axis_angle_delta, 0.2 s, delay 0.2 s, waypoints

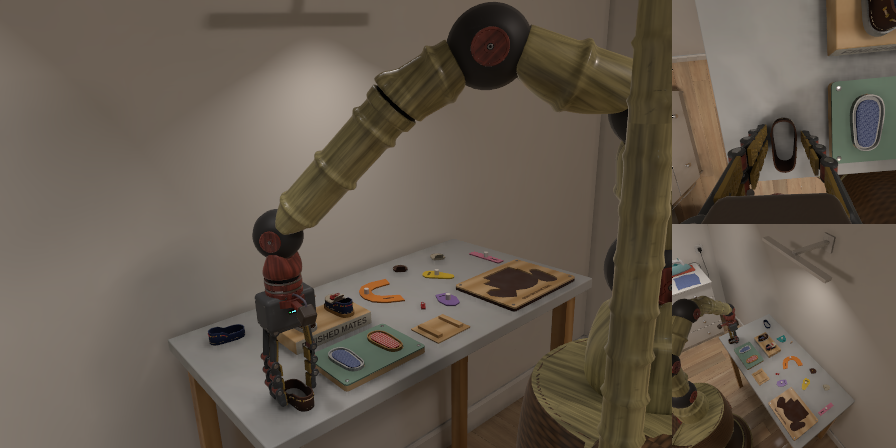R 446 367 28, 0 0 -100, -4 -100 0, 53. Base. Camera -266 742 559, 79 -54 -29, -58 -81 -7

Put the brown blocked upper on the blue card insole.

position: 0.0 0.0 0.0; rotation: -0.09 0.41 0.91 0.6; gripper: 4.5
base: 0.0 0.1 0.0
